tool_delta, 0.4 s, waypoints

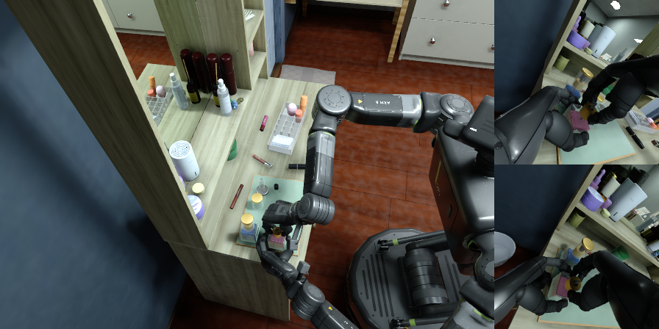R -6 1063 485, 0 100 -1, -88 0 47, 20, tips 14 29 124, 24 64 125, 6 64 124, -10 41 57, -22 41 51. L -8 1099 478, 16 34 93, 99 0 -17, 47, tips 16 -16 124, 24 -78 125, 6 -78 125, -10 -43 56, -22 -41 51. Base. Camera 1154, -7 82 56, 100 9 0

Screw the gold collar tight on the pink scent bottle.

R501500501500499597485t502506499i499497499m500499500r500501499l500501499 L500500500500500500485t501481496i499509499m500509498r500500500l500500500 B500500500
